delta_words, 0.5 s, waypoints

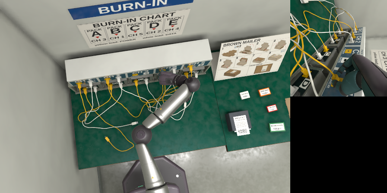R 111 1379 390, -9 77 63, -98 4 -18, 3, tips 16 34 124, 16 58 125, 7 46 63, -10 43 56, -22 41 51. Base. Camera 1581, 0 98 19, 100 0 0

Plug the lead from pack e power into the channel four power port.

R left 2 away 14 tipaway 0 close 3t503530487i506470485m500500500r500500500l500500500 B500500500
